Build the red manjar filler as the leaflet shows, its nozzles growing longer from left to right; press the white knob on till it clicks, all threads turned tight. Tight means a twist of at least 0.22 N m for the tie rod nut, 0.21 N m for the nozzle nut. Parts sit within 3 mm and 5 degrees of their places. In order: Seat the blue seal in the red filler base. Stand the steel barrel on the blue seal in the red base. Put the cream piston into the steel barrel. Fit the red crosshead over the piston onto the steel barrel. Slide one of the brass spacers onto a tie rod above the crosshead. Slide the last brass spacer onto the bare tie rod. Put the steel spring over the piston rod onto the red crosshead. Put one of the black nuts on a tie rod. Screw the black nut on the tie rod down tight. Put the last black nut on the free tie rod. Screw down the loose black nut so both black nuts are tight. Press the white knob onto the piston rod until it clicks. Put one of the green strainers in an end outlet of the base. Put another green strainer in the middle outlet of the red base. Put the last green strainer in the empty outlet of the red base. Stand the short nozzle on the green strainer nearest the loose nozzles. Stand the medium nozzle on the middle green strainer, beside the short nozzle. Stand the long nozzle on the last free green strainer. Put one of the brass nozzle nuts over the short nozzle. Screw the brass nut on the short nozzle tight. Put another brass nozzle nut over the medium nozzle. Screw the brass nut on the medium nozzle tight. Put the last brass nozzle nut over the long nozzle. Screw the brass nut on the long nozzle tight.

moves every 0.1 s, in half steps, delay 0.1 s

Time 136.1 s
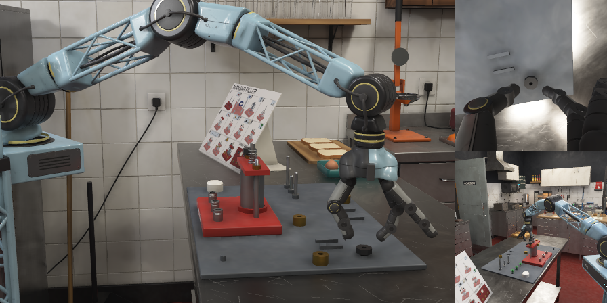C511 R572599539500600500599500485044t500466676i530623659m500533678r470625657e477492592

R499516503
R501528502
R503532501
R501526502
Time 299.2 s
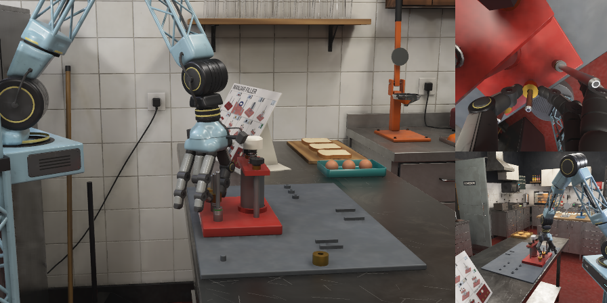C511 R494594596507600500441505419026t500473676i530598675m500522677r470598675e430434636

Rt500499500i500499501
Rm500501499
R500500500t500497500i500499500m500503500
Rt500493500i500510494m500509500r500509495
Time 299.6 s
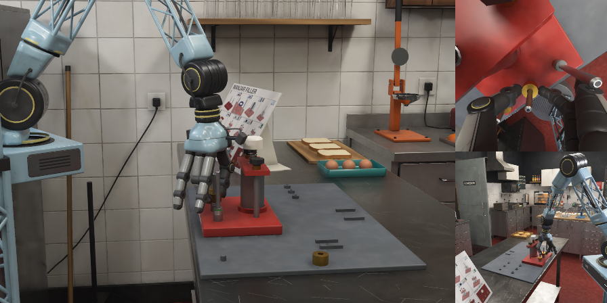C511 R493595596507600501441505419029t500471676i530595678m500523677r470598675e430434636

Rt500488500i500519489m500512501r500515491
Rt500488500i500527482m500513501r500519487
Rt500488500i500524483m500513500r500517488
Rt500493500i500514489m500509500r500512491
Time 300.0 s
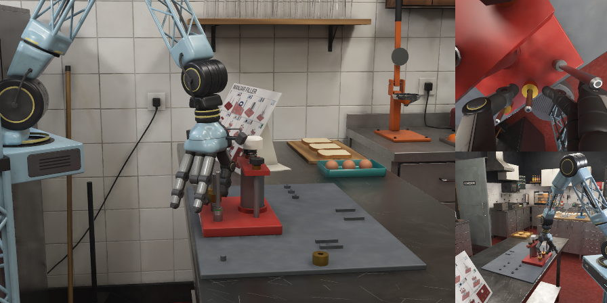C511 R494595596507600501441505419049t500461676i530606672m500534678r470611668e430434636

Rr500508494
Rt500499500i500505496
Rr500502498
hold
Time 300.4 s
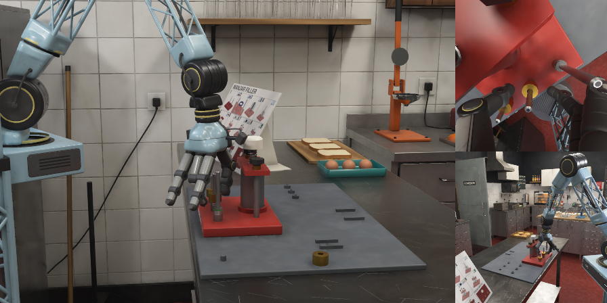C511 R494595596507600501441505419064t500455676i530615665m500543678r470623658e430434636

Ri500505496
R498500494501502502500i500505496
R497500486499504504500i500505496
R502500470500506506500i500505495
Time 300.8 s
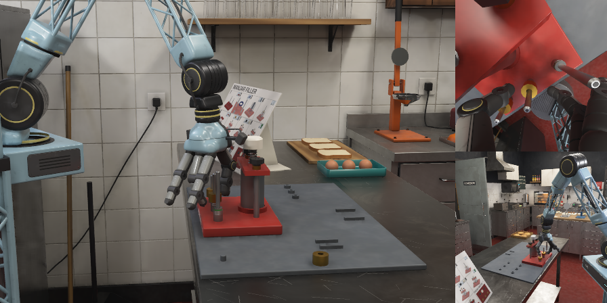C511 R493595595506600501440504420064t500455676i530620661m500543678r470624657e430434636

R506498456500506506500
R496498446498506507500
R482498443498506507500
R456500435
